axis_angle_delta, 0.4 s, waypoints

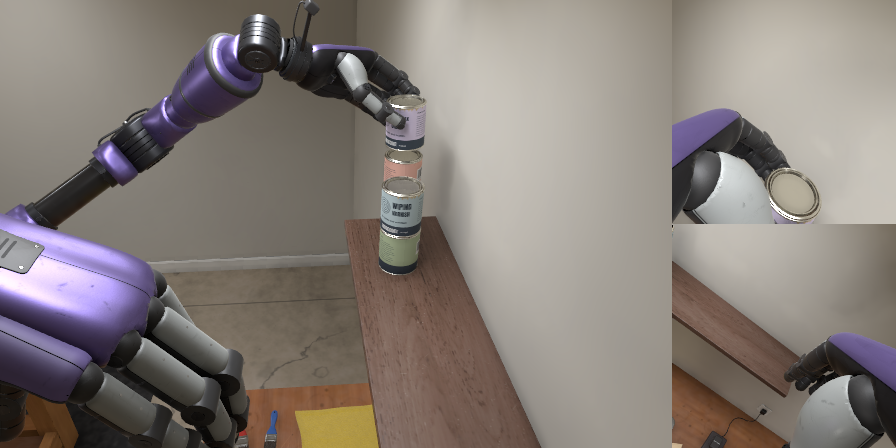R 640 -287 283, 0 0 -100, 100 0 0, 168, tips 26 -19 216, 37 182 218, 7 183 219, -22 184 213, -49 181 180. L 1046 449 304, 72 -41 -57, -50 -87 -1, 77, tips 26 -30 217, 37 -132 219, 7 -133 220, -22 -125 212, -49 -129 191. Camera 824 -609 684, 6 85 -53, 100 -7 0

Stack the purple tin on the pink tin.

right position: 0.0 -0.2 -0.1; thumb: 0.0 0.0 0.0; middle: 0.0 0.0 0.0; ring: 0.0 0.0 0.0
left position: 0.0 0.5 -2.5; rotation: -0.23 0.97 0.11 0.5; gripper: 6.2; thumb: 0.2 -3.0 -0.5; index: -0.1 1.8 -0.3; middle: 0.0 1.1 -0.3; ring: 0.0 0.2 0.0; little: 0.0 0.0 0.0
